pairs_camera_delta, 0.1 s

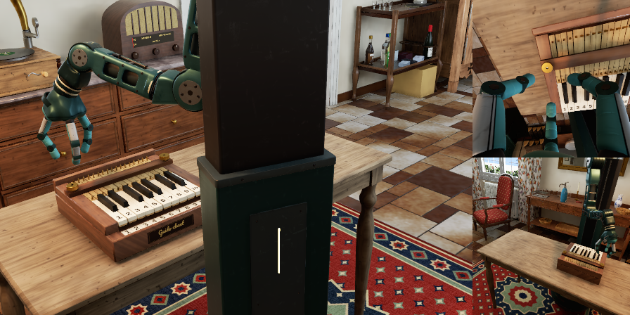R -396 -11 1261, 3 92 40, 100 -2 -2, 61, tips 0 -38 153, 34 19 153, -33 19 153. Base. Camera 680, -3 -92 -40

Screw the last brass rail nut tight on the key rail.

position x=+29 y=-29 z=-20 rotation rx=-0.1 ry=+0.1 rz=-0.4 thumb thumb_x=+0 thumb_y=+1 thumb_z=+0 index index_x=+0 index_y=+0 index_z=+0 middle middle_x=+1 middle_y=+0 middle_z=+0 | base forward=+0 left=+0 turn_left=+0.0
